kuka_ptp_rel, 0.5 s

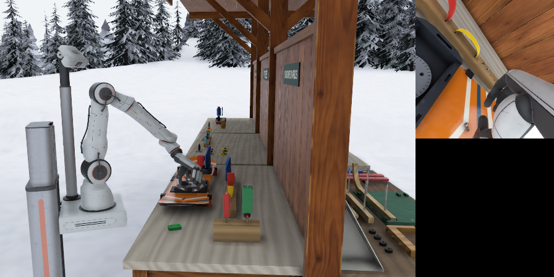R joints -15 1 131 -71 55 60, 504 -23 94, -19 -31 -93, 89 -46 -3, 10, tips 24 44 155, 25 89 157, 9 61 105, -14 57 94, -30 56 84. Torso joints 451. Base. Camera 46 -1780 677, 30 94 -17, 95 -30 0

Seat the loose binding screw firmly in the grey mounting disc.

PTP_REL {A1 -4.29, A2 7.21, A3 -5.82, A4 -1.61, A5 18.56, A6 4.55}
GRIP(9.4)
